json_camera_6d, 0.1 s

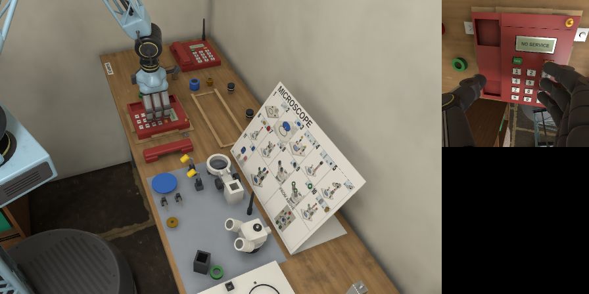R -244 -154 1309, -10 59 80, 38 77 -51, 94, tips 0 -63 176, 30 55 178, 0 54 178, -30 54 178. Base. Camera 933, 5 -69 -72
{"arm": {"position": [-0.244, -0.154, 1.309], "rotation": [0.920, -0.252, 0.301, 0.379, 0.769, -0.515], "gripper": 0.094, "thumb": [0.000, -0.063, 0.176], "index": [0.030, 0.055, 0.178], "middle": [0.000, 0.054, 0.178], "ring": [-0.030, 0.054, 0.178]}, "base": [0.000, 0.000, 0.000]}

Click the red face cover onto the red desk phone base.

{"arm": {"position": [-0.241, -0.147, 1.306], "rotation": [0.920, -0.253, 0.300, 0.383, 0.748, -0.543], "gripper": 0.086, "thumb": [0.000, -0.059, 0.176], "index": [0.030, 0.052, 0.178], "middle": [0.000, 0.053, 0.178], "ring": [-0.030, 0.053, 0.178]}, "base": [0.000, 0.000, 0.000]}
